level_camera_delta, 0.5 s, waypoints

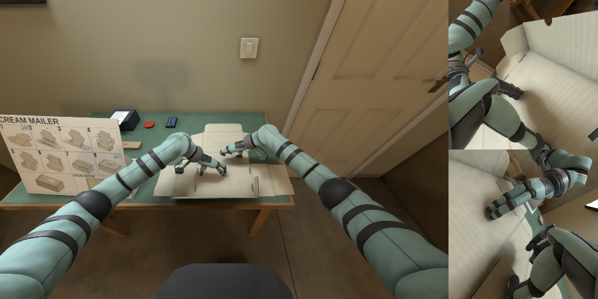R 27 535 436, -24 95 20, -97 -23 -6, 31, tips 14 9 91, 13 69 91, 5 37 62. L -50 541 346, 3 100 1, -100 3 0, 81, tips 13 10 103, 18 -89 104, 4 -89 105. Base. Head 0 40. Camera 554, 0 74 67, 100 0 0

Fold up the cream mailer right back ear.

R512464500499501499499t499500499i500500500m500500500 L498513499499500502490t501492501i500500500m501512502 B500500500
